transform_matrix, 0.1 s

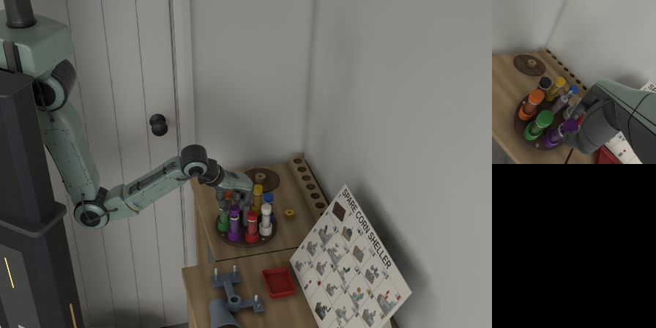R 344 -389 131, 3 -2 -100, 81 -59 3, 14, tips 19 32 148, 21 75 150, 8 54 76, -14 52 67. Base. Camera -1024 -1097 1415, 72 36 -59, 45 -89 1
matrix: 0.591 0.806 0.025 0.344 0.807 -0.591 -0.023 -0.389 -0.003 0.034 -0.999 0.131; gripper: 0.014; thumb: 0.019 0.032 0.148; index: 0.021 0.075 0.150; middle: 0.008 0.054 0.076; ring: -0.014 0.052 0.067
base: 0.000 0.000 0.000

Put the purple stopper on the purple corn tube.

matrix: 0.591 0.806 0.024 0.345 0.807 -0.591 -0.022 -0.389 -0.003 0.032 -0.999 0.128; gripper: 0.000; thumb: 0.021 0.044 0.145; index: 0.023 0.064 0.147; middle: 0.008 0.053 0.076
